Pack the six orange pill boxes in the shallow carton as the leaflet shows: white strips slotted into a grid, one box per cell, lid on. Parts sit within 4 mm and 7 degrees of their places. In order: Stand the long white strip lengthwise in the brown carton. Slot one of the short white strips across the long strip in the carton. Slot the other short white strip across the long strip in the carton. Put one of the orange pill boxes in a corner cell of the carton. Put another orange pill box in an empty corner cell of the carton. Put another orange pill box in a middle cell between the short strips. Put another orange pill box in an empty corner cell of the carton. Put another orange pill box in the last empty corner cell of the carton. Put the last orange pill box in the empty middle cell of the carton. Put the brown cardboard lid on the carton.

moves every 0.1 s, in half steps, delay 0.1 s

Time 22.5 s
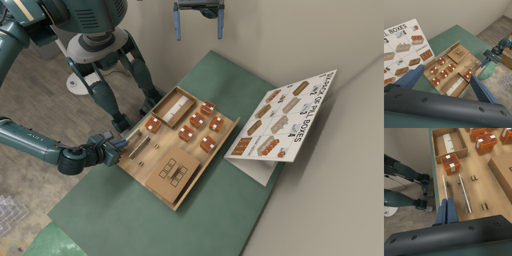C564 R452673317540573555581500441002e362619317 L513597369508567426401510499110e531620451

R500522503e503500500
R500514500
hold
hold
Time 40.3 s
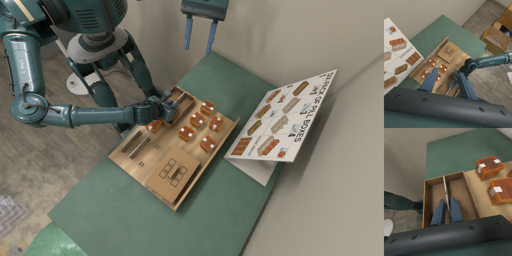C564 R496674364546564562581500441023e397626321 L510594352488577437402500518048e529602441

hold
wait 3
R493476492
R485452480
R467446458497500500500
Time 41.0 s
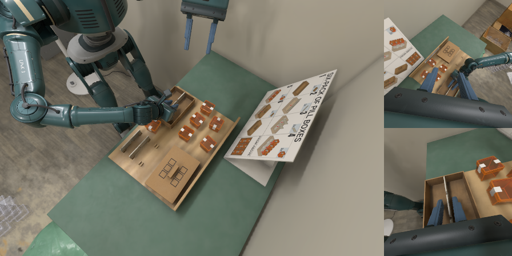C564 R495671363546564562581500441023e395624320 L510594352488577437402500518048e529602441

R447458442496500502500
R434474426495500503500
R426490423495500506500e435478489
R424496419494500508500e435476491
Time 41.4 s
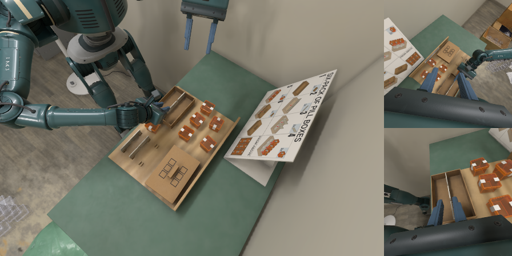C564 R483664350545567560580499441023e382619316 L510594352488577437402500519048e529602441

R423500417492500507500
R423502417493500505500
R423500420493498505500
R426502423493498505500
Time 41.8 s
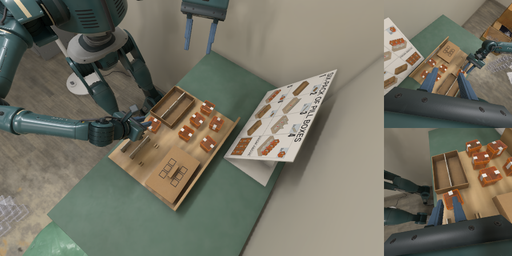C564 R467664332542571556580499440023e369616316 L510594352488577437402500519048e529602441

R428504424493500505500
R439508435493500505500
R452510448493500505500
R473514470
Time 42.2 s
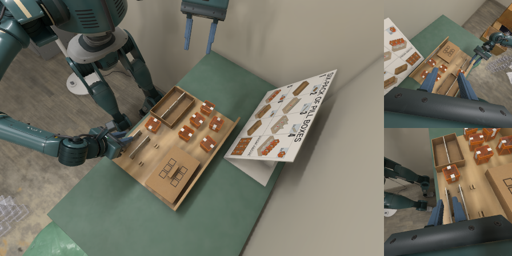C564 R452665317540576552580499441023e361615317 L510594352488577437402500519048e529602441

R490514490
R498510499
hold
hold
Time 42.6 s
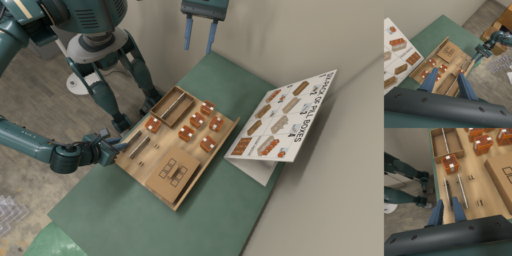C564 R450667314539576552580499441023e361615317 L510594352488577437402500518048e529602441

hold
hold
R505518507e503498500
R508534512
R509542515
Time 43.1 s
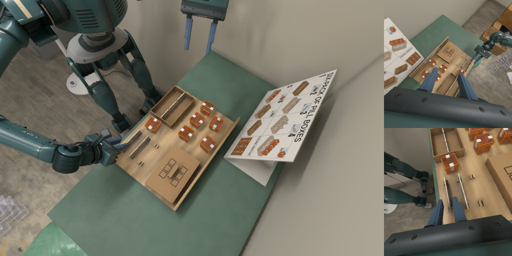C564 R451670316539576552580499441023e362616317 L510594352488577437402500518048e529602441

R505538509500500500478
R503524505
R502510501
hold
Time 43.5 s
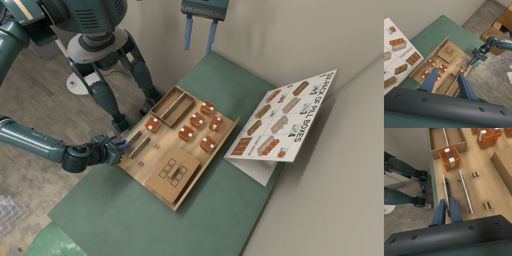C564 R452676317539576552581499441003e363618317 L510594352488577437402500519048e529602441

R500502500
hold
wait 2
R502476501
R503450503500502500500
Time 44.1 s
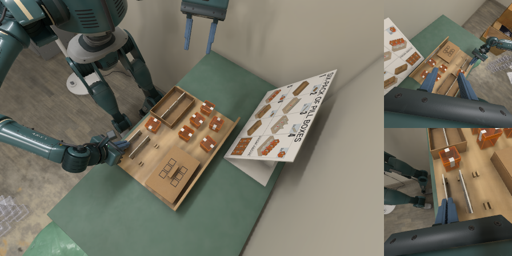C564 R452676317539576552580499441002e362617317 L510594352488577437402500518048e529602441

R511436512500512500500
R518440522500524500500
R526458529500532500500
R528480533502534501500
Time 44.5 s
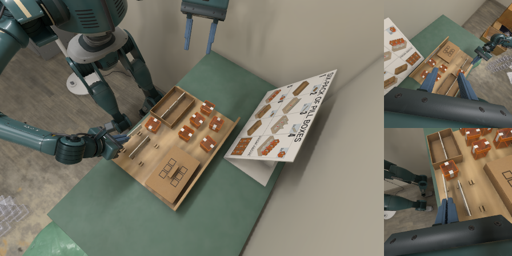C564 R455663320545577546573499431002e358613317 L510594352488577437402500519048e529602441

R528494533503536500500
R529498534501538498500
R528500535500538500500
R528500535500536500500
